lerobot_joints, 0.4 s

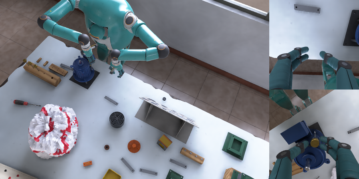R joints 105 30 -75 106 -82 88 -146, 342 47 207, -3 -1 -100, 43 90 -2, 30, tips 0 -24 145, 12 23 147, -12 23 146. L joints 76 88 -68 138 -91 78 -21, 320 264 152, 1 -1 -100, 0 -100 1, 29, tips 0 24 145, 12 -23 146, -12 -23 146. Torso joints 469. Base. Camera 1022 740 1529, -42 -19 -89, -48 88 4
{"right_j1.pos": 105.3, "right_j2.pos": 30.0, "right_j3.pos": -74.7, "right_j4.pos": 106.3, "right_j5.pos": -82.2, "right_j6.pos": 87.9, "right_j7.pos": -146.3, "right_grip.pos": 23, "right_thumb_x.pos": 0.0, "right_thumb_y.pos": -23.6, "right_thumb_z.pos": 145.2, "right_index_x.pos": 11.5, "right_index_y.pos": 23.1, "right_index_z.pos": 146.5, "right_middle_x.pos": -11.5, "right_middle_y.pos": 22.9, "right_middle_z.pos": 146.1, "left_j1.pos": 76.4, "left_j2.pos": 88.0, "left_j3.pos": -68.3, "left_j4.pos": 137.8, "left_j5.pos": -90.9, "left_j6.pos": 78.1, "left_j7.pos": -21.4, "left_grip.pos": 23, "left_thumb_x.pos": 0.0, "left_thumb_y.pos": 23.7, "left_thumb_z.pos": 145.4, "left_index_x.pos": 11.5, "left_index_y.pos": -22.5, "left_index_z.pos": 146.2, "left_middle_x.pos": -11.5, "left_middle_y.pos": -22.5, "left_middle_z.pos": 146.4, "t1.pos": 468.5, "forward.pos": 0.0, "left.pos": 0.0, "turn_left.pos": 0.0}

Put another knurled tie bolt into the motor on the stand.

{"right_j1.pos": 107.6, "right_j2.pos": 30.7, "right_j3.pos": -72.9, "right_j4.pos": 105.5, "right_j5.pos": -79.1, "right_j6.pos": 89.9, "right_j7.pos": -142.3, "right_grip.pos": 24, "right_thumb_x.pos": 0.0, "right_thumb_y.pos": -23.9, "right_thumb_z.pos": 145.2, "right_index_x.pos": 11.5, "right_index_y.pos": 23.7, "right_index_z.pos": 146.5, "right_middle_x.pos": -11.5, "right_middle_y.pos": 23.1, "right_middle_z.pos": 146.0, "left_j1.pos": 76.4, "left_j2.pos": 88.0, "left_j3.pos": -68.3, "left_j4.pos": 137.8, "left_j5.pos": -90.9, "left_j6.pos": 78.1, "left_j7.pos": -21.4, "left_grip.pos": 23, "left_thumb_x.pos": 0.0, "left_thumb_y.pos": 23.7, "left_thumb_z.pos": 145.2, "left_index_x.pos": 11.5, "left_index_y.pos": -23.0, "left_index_z.pos": 146.2, "left_middle_x.pos": -11.5, "left_middle_y.pos": -22.9, "left_middle_z.pos": 146.3, "t1.pos": 468.6, "forward.pos": -0.1, "left.pos": -0.1, "turn_left.pos": 0.0}
